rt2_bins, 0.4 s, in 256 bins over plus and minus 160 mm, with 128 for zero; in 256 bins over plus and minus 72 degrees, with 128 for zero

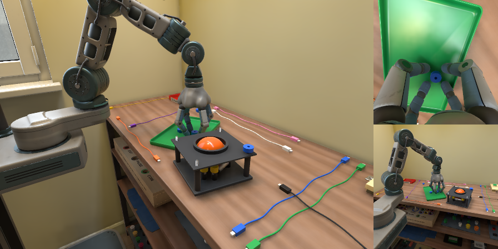R 506 -199 23, 0 0 -100, -7 -100 0, 41, tips 0 -30 157, 30 0 158, 0 30 157, -30 0 157. Base. Camera 95 -787 345, 50 78 -38, 83 -55 -3

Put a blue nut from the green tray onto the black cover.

0 128 128 128 128 128 128 206 128 132 128 123 128 128 128 124 128 131 128 128 128 128 128
